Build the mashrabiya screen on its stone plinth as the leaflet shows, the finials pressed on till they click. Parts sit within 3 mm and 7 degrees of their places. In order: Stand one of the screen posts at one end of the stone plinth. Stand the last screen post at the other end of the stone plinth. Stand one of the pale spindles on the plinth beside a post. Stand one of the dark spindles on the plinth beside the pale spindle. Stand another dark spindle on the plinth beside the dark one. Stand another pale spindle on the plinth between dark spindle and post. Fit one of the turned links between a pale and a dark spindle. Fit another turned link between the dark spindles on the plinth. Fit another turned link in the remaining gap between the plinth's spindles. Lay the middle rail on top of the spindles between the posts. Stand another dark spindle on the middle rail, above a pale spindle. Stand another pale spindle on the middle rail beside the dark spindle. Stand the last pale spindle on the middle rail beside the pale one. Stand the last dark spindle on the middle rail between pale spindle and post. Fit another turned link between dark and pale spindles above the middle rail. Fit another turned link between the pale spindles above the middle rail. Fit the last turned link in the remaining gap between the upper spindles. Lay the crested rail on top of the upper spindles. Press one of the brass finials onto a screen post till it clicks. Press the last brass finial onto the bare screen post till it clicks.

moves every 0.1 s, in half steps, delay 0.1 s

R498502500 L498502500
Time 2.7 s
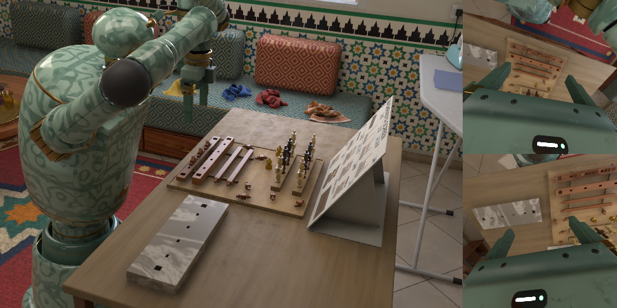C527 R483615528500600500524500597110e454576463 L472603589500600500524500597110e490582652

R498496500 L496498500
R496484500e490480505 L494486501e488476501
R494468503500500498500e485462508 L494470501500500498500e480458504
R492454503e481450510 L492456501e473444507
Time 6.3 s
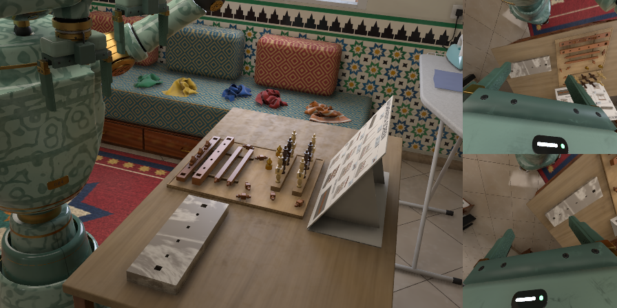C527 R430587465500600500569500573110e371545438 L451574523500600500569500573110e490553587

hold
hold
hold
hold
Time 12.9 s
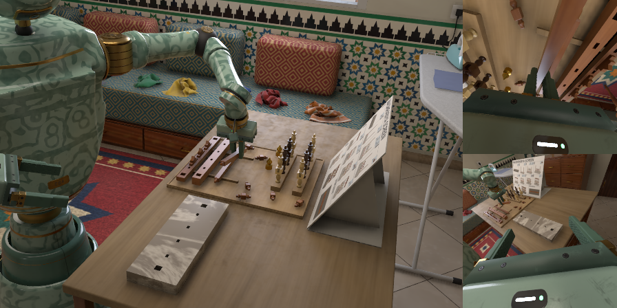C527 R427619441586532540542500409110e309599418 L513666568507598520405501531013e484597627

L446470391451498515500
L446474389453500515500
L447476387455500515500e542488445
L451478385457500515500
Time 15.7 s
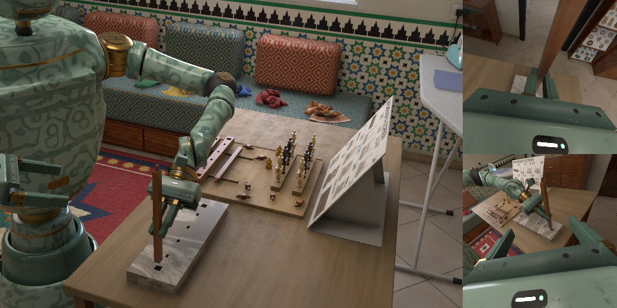C527 R427619441586532540542500409110e309599418 L469654449472550418405500532013e500614570

hold
L504508500
L505514493
L504520496
L502522500
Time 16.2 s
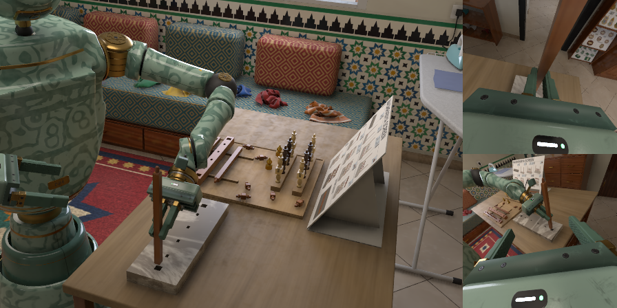C527 R427619441586532540542500409110e309599418 L470655449472550418405500532013e500614569

L500524504
L500528504
L502532504
L500530504
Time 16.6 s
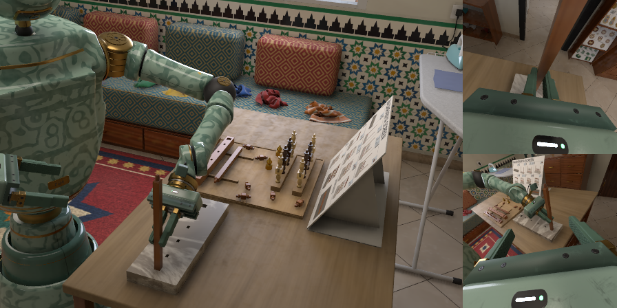C527 R427619441586532539542500409110e309599418 L470659448472550418405500532013e499617568

L500520504e492504461
Le494498460
L502504504
hold
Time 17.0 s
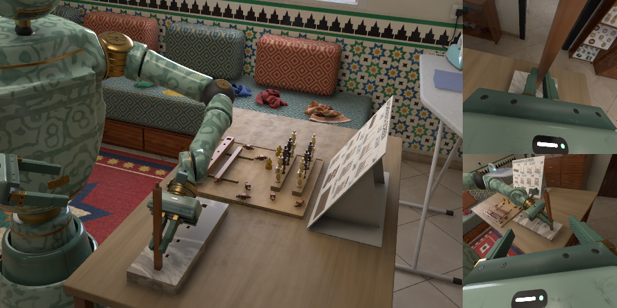C527 R427619441586532539542500409110e309599418 L470663448472550418405500532013e498618568

hold
L502504504500500500514
hold
hold
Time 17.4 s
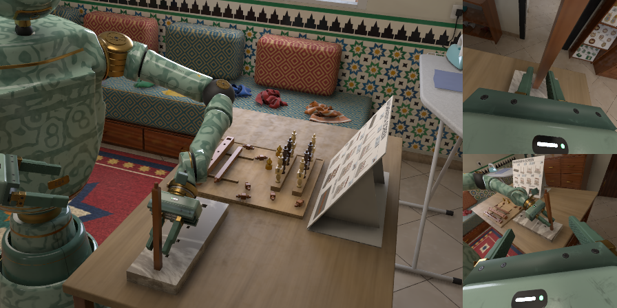C527 R427619441586532540542500409110e309599418 L470663448472550418405500532027e498618568

L500500504
L501498508
L506490521
L514480539
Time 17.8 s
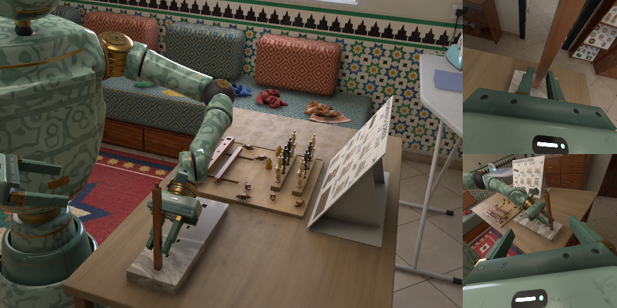C527 R427619441586532540542500409110e309599418 L470663449472550418405500532027e498618568

L520478556502500500500
L524480570504500498500
L528488588510500497500
L533496603515500494500
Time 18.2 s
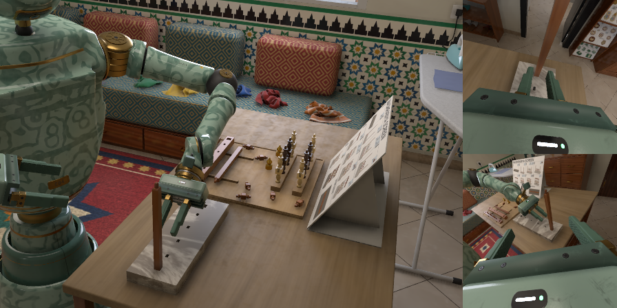C527 R427619441586532540542500409110e309599418 L474658460473552419405501532027e500614578

L534502613519502494500
L535506617521502494500e497460551
L535510619523502493500e495460547
L533512621527502491500
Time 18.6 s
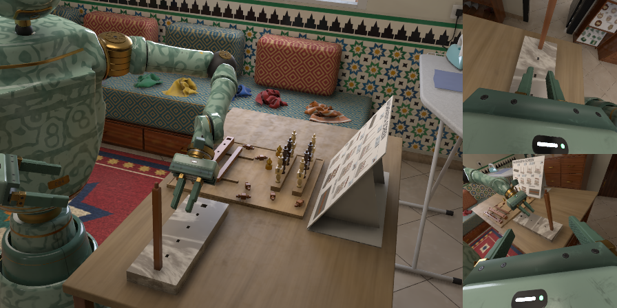C527 R427619441586532540542500409110e309599418 L479658480476562425405501531027e499606597

L534516623529502491500
L534516623531502491500
L532518623533502490500
L532520623535502488500
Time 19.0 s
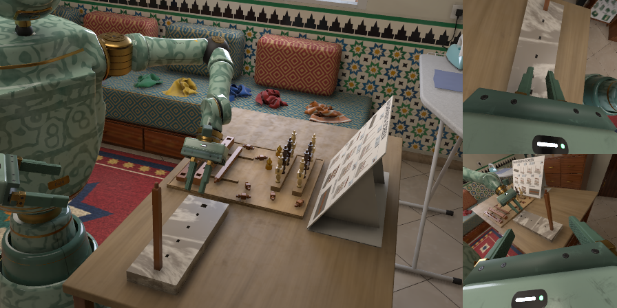C527 R427619441586532540542500409110e309599418 L486660507481579441405501532027e493600614

L532520625539502488500
L532520627541502487500
L534518627545502485500
L536518629550500482500
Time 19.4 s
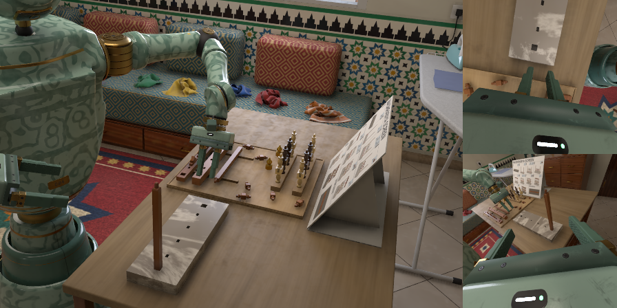C527 R427619441586532540542500409110e309599418 L492663529487591461406501533027e485597626

L538514629554500482500
L540514628556500482500
L542512628558500480500
L544510628558498480500
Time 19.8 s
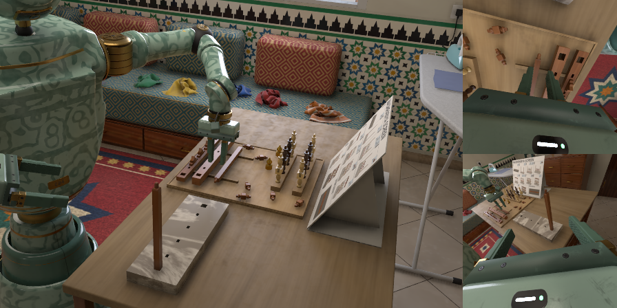C527 R427619441586532540542500409110e309599418 L500666558501600500406501533027e480597632

L547506622558498482500
L547506614554498482500
L540506590545498485500
L529506567533500488500
